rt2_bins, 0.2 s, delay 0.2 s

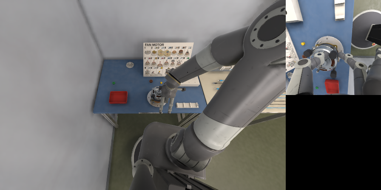R 413 87 138, 14 1 -99, -99 -10 -14, 29, tips 0 -28 176, 30 125 157, 0 25 178, -30 125 157. Base. Camera 3 170 874, 46 10 -88, 21 -98 0

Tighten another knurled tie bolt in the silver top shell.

0 128 128 128 128 128 127 220 128 127 128 128 128 128 128 128 127 128 128 128 128 128 128
